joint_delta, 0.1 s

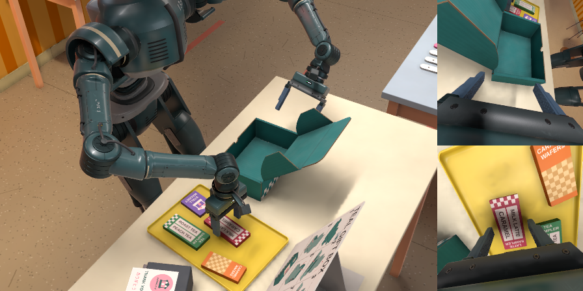R joints 76 49 -98 93 -101 72 -123, 471 -259 35, 0 0 -100, -19 -98 0, 72. L joints 83 51 -102 90 130 -58 -72, 459 150 119, -15 -66 -73, -99 9 11, 104. Torso joints 381. Base. Camera 989 -1040 1179, -42 61 -68, 84 54 -3

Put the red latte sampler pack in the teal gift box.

R482491496484492481497500
